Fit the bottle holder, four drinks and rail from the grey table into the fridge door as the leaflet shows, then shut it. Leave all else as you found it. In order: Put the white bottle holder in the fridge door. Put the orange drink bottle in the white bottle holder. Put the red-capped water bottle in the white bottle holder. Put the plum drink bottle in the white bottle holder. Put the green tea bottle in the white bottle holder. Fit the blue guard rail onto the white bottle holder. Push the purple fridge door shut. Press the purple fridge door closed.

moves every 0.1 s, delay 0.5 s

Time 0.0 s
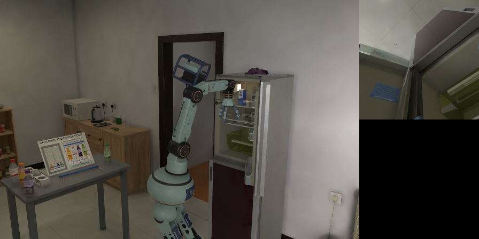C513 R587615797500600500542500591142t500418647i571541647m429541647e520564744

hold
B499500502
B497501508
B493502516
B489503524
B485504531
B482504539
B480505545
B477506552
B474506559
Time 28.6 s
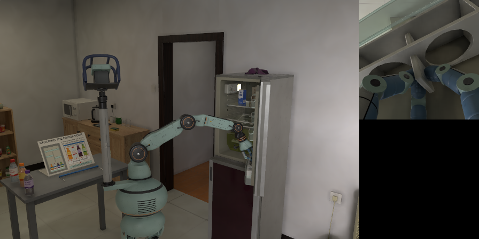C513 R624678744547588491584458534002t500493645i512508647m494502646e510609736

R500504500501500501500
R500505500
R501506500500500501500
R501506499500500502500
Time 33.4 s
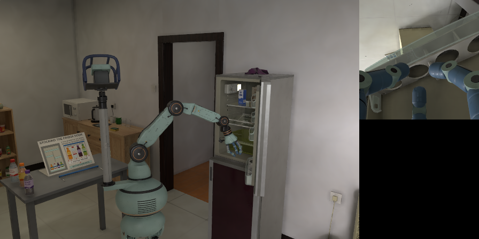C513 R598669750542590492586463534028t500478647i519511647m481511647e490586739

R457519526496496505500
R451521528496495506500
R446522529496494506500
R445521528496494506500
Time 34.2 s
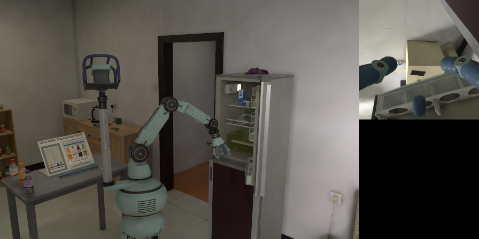C513 R573680765534593488586474543059t500462647i532519647m467519647e481581746

R443519524499493504500
R442519523499492504500
R442518522500492504500
R444517521501492503500
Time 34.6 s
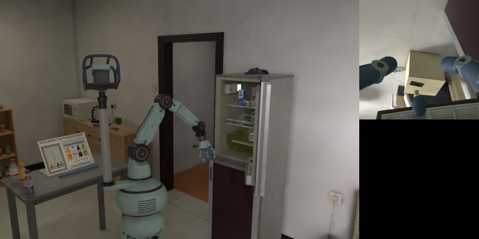C513 R548689776529594485583483553059t500462647i532519647m467519647e470577752

R451514517501493503500
R460512513501495503500
R471509510501496502500
R480506507501497502500
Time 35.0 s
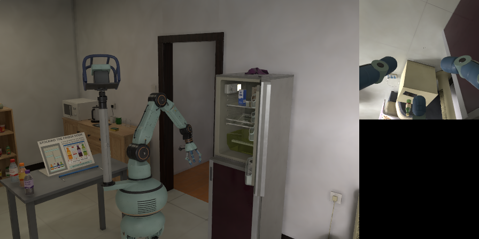C513 R522698786527595486577488563060t500462647i532519647m467519647e460575756

R489503504
hold
hold
hold
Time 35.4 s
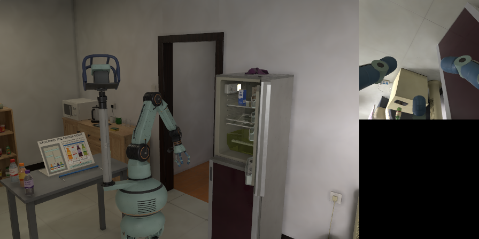C513 R502704793525596489571489569060t500462647i532519647m467519647e452574759

R500500501
R496501504501499500500
R488504511502497500500
R479506519504495500500
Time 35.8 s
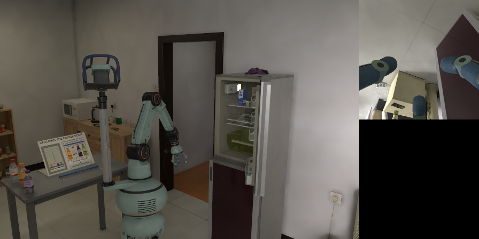C513 R498705794524597490570490571060t500462647i532519647m467519647e450574760

R470508525505493500500
R460510530506492501500
R450512533507490502500
R439513534509488503500
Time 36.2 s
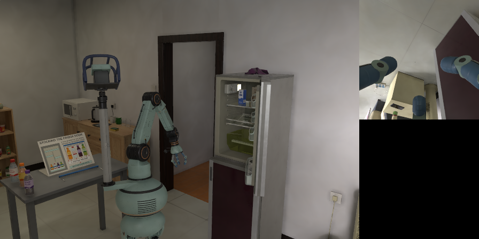C513 R497705795524597492569489571060t500462647i532519647m467519647e450574760

R429513533510488505500
R421512529510487507500
R414512522509486508500
R407511514509485510500
